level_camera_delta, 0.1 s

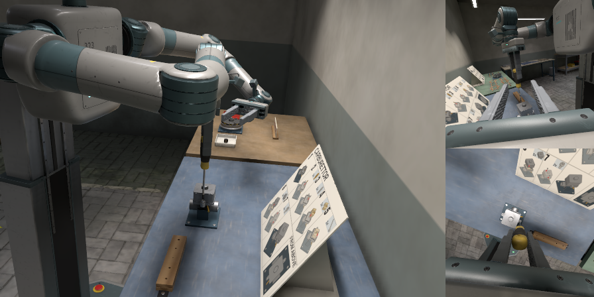R -23 404 1004, 0 100 0, 16 0 -99, 33. L 59 374 1207, -45 3 -89, -89 -1 45, 56. Base. Camera 660, 2 37 93, 100 -6 0

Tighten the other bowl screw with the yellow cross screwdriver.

R499500500500428500467 L500500500 B500500500
